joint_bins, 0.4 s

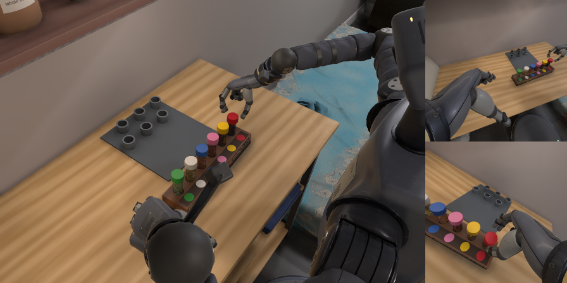R joints 64 76 -74 121 61 -49 57, 496 -260 138, -1 29 -96, 100 4 0, 47, tips 15 15 125, 24 77 126, 6 77 126, -10 40 65, -22 40 58. L joints 2 73 44 132 110 -92 50, 334 285 363, -12 -50 -86, -99 10 8, 96, tips 15 12 123, 21 -106 124, 4 -106 125, -13 -107 122, -28 -104 102. Torso joints 689. Base. Camera 144 569 907, 32 -63 -71, -87 -50 5

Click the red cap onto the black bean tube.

142 167 145 134 186 121 83 126 128 128 128 128 128 128 128 128 128 128 128 129 128 128 129 128 128 128 128 128 128 128 255 128 128 128 128 128 128 128 128 128 128 128 128 128 128 128 128 128 128 128
